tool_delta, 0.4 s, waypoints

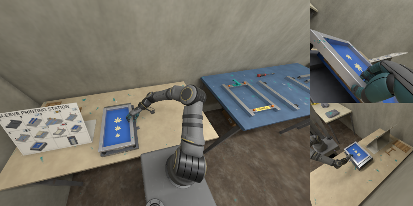R -159 647 377, -29 92 -25, -85 -37 -38, 14, tips 20 37 102, 17 66 106, 2 63 105. Base. Camera 737, 0 77 64, 100 0 0

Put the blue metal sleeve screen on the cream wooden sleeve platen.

R501498504500501500486t497524486i501476493m501486494 B500500500
